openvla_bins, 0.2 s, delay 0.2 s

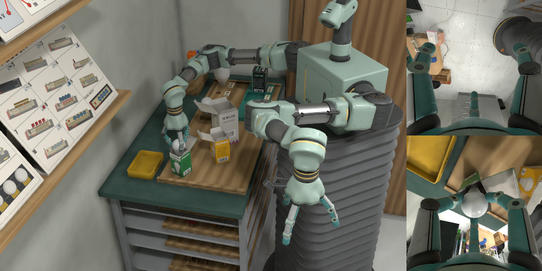R -99 34 1891, 6 82 56, 98 6 -20, 46, tips 0 -30 146, 27 15 146, -27 15 146. L 256 219 1218, 7 82 57, -37 -51 78, 142, tips 0 82 147, 71 -41 147, -71 -41 147. Base. Camera 1241, -6 -82 -57

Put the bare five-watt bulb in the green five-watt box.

128 129 128 128 128 128 55 128 128 128 128 128 128 128 128 128 128 128 128 128 128 128 255 128 128 128 128 128 128 128 128 128 128 128 128
